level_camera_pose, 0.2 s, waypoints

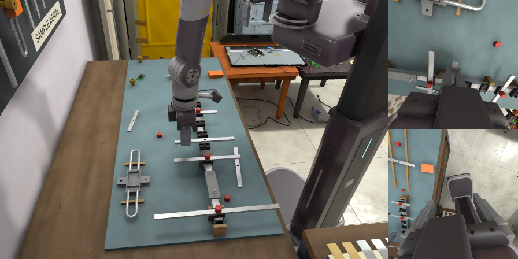R 247 407 1188, 0 100 0, 85 0 53, 94. L -15 577 671, 1 100 1, -11 0 99, 11. Base. Camera 667, 1 63 78, 100 -2 0
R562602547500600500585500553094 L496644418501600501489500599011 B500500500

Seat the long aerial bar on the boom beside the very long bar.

L496648418501600501489500599000
